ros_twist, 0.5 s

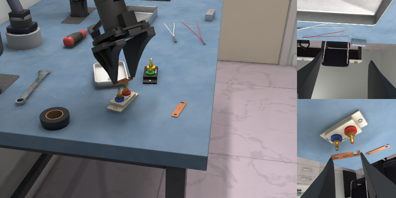R 387 -281 68, 38 -31 -87, 62 79 -1, 44. L 292 292 121, 76 -5 -65, 15 98 10, 75. Camera 582 -931 410, -18 84 -51, 98 20 -1

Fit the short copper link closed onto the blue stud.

right_twist: {linear: {x: 0.001, y: -0.003, z: -0.017}, angular: {x: 0.06, y: 0.05, z: 0.00}}
right_gripper: {position: 0.042}
left_twist: {linear: {x: 0.000, y: 0.000, z: 0.000}, angular: {x: 0.00, y: 0.00, z: 0.00}}
left_gripper: {position: 0.075}
